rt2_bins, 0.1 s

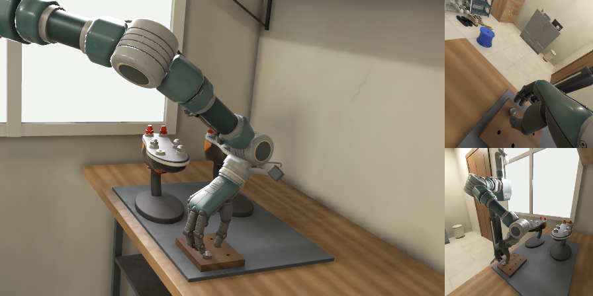R 360 -526 57, 1 0 -100, -99 11 -1, 30, tips 14 24 124, 24 69 125, 6 69 125, -10 40 66, -21 39 59. Base. Camera -385 -1273 533, 69 68 -25, 72 -69 10

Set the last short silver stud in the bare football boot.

0 128 128 124 128 128 128 176 128 128 128 128 128 128 128 128 128 128 128 128 128 128 128 128 128 128
